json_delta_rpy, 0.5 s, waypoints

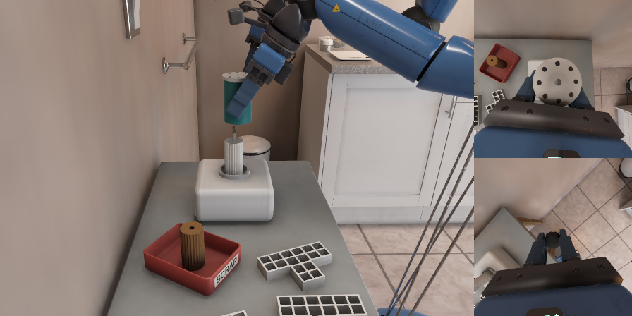R 582 -198 215, 34 -10 -93, -28 -96 0, 28. L 534 124 218, 53 5 -85, 10 -100 0, 55. Base. Camera 353 809 428, 23 -88 -41, -97 -26 1

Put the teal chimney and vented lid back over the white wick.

{"right": {"position": {"x": -0.9, "y": 0.2, "z": 0.6}, "grip": 0.00}, "left": {"position": {"x": 6.7, "y": 1.7, "z": -3.8}, "rotation": {"roll": 0.1, "pitch": -0.3, "yaw": 0.5}, "grip": 0.56}, "base": {"forward": 0.1, "left": 0.0, "turn_left": 0.0}}
